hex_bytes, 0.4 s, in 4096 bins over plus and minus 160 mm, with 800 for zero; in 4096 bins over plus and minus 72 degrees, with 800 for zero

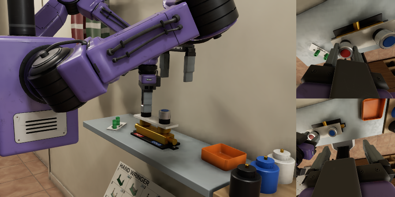R 87 106 852, 0 100 0, 60 0 -80, 94. L 0 241 985, 0 100 0, 15 0 -99, 38. Base. Camera 347, 1 21 98, 100 -3 0

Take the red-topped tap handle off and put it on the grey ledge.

8157AF88B8007FD7C76777CA79A6467FC7FE81EFCB800800800
